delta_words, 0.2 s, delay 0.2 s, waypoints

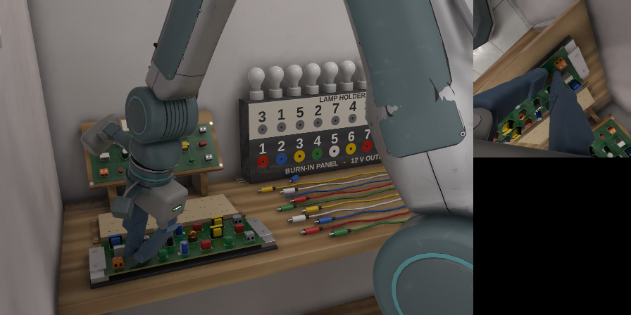R -175 357 621, -28 94 20, -77 -35 54, 10. Base. Camera 398, -1 32 95, 100 3 0

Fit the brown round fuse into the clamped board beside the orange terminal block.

R down 3 away 1 tipaway 0 close 2 B499500500
